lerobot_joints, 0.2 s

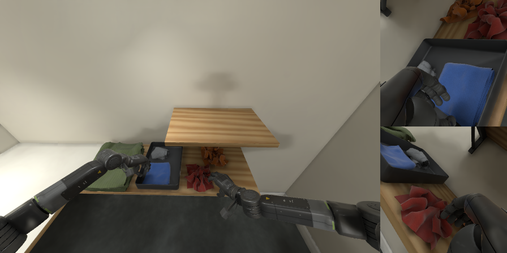R joints 52 52 -97 111 -18 -34 89, 434 -126 67, 32 19 -93, 80 46 38, 62, tips 15 8 125, 21 85 125, 4 85 125, -13 86 122, -28 88 109. L joints 37 51 -47 94 -116 53 173, 495 251 108, 0 -1 -100, -80 60 -1, 24, tips 15 -27 124, 21 -66 125, 4 -67 125, -13 -67 122, -27 -68 110. Torso joints 399. Base. Head 0 35. Camera 79 0 707, 81 0 -58, 0 -100 0
{"right_j1.pos": 51.9, "right_j2.pos": 52.2, "right_j3.pos": -97.1, "right_j4.pos": 110.6, "right_j5.pos": -18.1, "right_j6.pos": -34.2, "right_j7.pos": 88.7, "right_grip.pos": 64, "right_thumb_x.pos": 14.8, "right_thumb_y.pos": 8.5, "right_thumb_z.pos": 124.6, "right_index_x.pos": 21.0, "right_index_y.pos": 85.3, "right_index_z.pos": 125.3, "right_middle_x.pos": 3.7, "right_middle_y.pos": 85.3, "right_middle_z.pos": 125.1, "right_ring_x.pos": -12.6, "right_ring_y.pos": 85.7, "right_ring_z.pos": 121.8, "right_little_x.pos": -27.6, "right_little_y.pos": 87.9, "right_little_z.pos": 109.1, "left_j1.pos": 36.9, "left_j2.pos": 51.1, "left_j3.pos": -46.9, "left_j4.pos": 94.5, "left_j5.pos": -115.9, "left_j6.pos": 52.5, "left_j7.pos": 172.9, "left_grip.pos": 25, "left_thumb_x.pos": 14.8, "left_thumb_y.pos": -27.1, "left_thumb_z.pos": 124.3, "left_index_x.pos": 21.0, "left_index_y.pos": -66.3, "left_index_z.pos": 125.3, "left_middle_x.pos": 3.7, "left_middle_y.pos": -66.5, "left_middle_z.pos": 124.8, "left_ring_x.pos": -12.5, "left_ring_y.pos": -67.0, "left_ring_z.pos": 121.9, "left_little_x.pos": -27.4, "left_little_y.pos": -68.5, "left_little_z.pos": 109.6, "t1.pos": 398.9, "forward.pos": 0.0, "left.pos": 0.0, "turn_left.pos": 0.0, "pan.pos": 0.1, "tilt.pos": 35.4}

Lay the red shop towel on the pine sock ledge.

{"right_j1.pos": 51.3, "right_j2.pos": 52.5, "right_j3.pos": -96.8, "right_j4.pos": 110.0, "right_j5.pos": -18.8, "right_j6.pos": -33.5, "right_j7.pos": 89.0, "right_grip.pos": 64, "right_thumb_x.pos": 14.9, "right_thumb_y.pos": 8.6, "right_thumb_z.pos": 124.7, "right_index_x.pos": 21.0, "right_index_y.pos": 85.4, "right_index_z.pos": 125.3, "right_middle_x.pos": 3.7, "right_middle_y.pos": 85.5, "right_middle_z.pos": 125.2, "right_ring_x.pos": -12.8, "right_ring_y.pos": 85.1, "right_ring_z.pos": 121.8, "right_little_x.pos": -27.5, "right_little_y.pos": 88.0, "right_little_z.pos": 108.8, "left_j1.pos": 36.9, "left_j2.pos": 51.1, "left_j3.pos": -46.9, "left_j4.pos": 94.5, "left_j5.pos": -115.9, "left_j6.pos": 52.5, "left_j7.pos": 172.8, "left_grip.pos": 26, "left_thumb_x.pos": 15.2, "left_thumb_y.pos": -26.6, "left_thumb_z.pos": 124.5, "left_index_x.pos": 21.1, "left_index_y.pos": -66.1, "left_index_z.pos": 125.3, "left_middle_x.pos": 3.7, "left_middle_y.pos": -66.5, "left_middle_z.pos": 124.8, "left_ring_x.pos": -12.5, "left_ring_y.pos": -67.3, "left_ring_z.pos": 122.1, "left_little_x.pos": -27.3, "left_little_y.pos": -68.6, "left_little_z.pos": 109.6, "t1.pos": 398.9, "forward.pos": 0.0, "left.pos": -0.2, "turn_left.pos": 0.0, "pan.pos": 0.1, "tilt.pos": 35.4}
